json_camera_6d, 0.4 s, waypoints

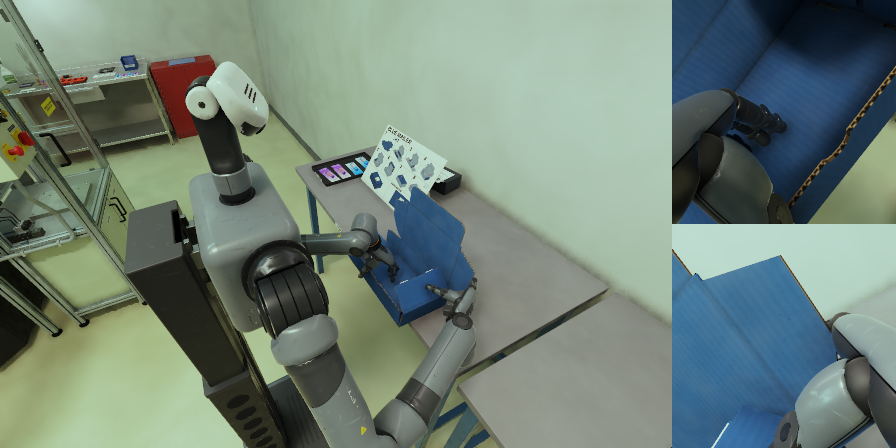R 334 167 914, -30 -42 86, 92 -36 14, 96, tips 18 -15 121, 29 105 124, 6 107 125, -18 107 121. L 140 179 1054, -24 77 59, -96 -10 -26, 96, tips 17 9 122, 29 -106 123, 6 -107 125, -18 -107 121. Base. Camera 1737, -5 -76 -64
{"right": {"position": [0.334, 0.167, 0.914], "rotation": [-0.246, -0.833, -0.496, 0.923, -0.358, 0.142], "gripper": 0.096, "thumb": [0.018, -0.015, 0.121], "index": [0.029, 0.105, 0.124], "middle": [0.006, 0.107, 0.125], "ring": [-0.018, 0.107, 0.121]}, "left": {"position": [0.140, 0.179, 1.054], "rotation": [0.137, 0.633, -0.762, -0.961, -0.103, -0.258], "gripper": 0.096, "thumb": [0.017, 0.009, 0.122], "index": [0.029, -0.106, 0.123], "middle": [0.006, -0.107, 0.125], "ring": [-0.018, -0.107, 0.121]}, "base": [0.000, 0.000, 0.000]}

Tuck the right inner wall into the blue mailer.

{"right": {"position": [0.346, 0.170, 0.944], "rotation": [-0.221, -0.894, -0.389, 0.975, -0.215, -0.061], "gripper": 0.096, "thumb": [0.017, -0.013, 0.122], "index": [0.029, 0.106, 0.124], "middle": [0.006, 0.107, 0.125], "ring": [-0.018, 0.107, 0.121]}, "left": {"position": [0.140, 0.185, 1.060], "rotation": [0.132, 0.629, -0.766, -0.955, -0.126, -0.268], "gripper": 0.096, "thumb": [0.017, 0.008, 0.122], "index": [0.029, -0.105, 0.123], "middle": [0.006, -0.112, 0.124], "ring": [-0.018, -0.107, 0.121]}, "base": [0.000, 0.000, 0.000]}
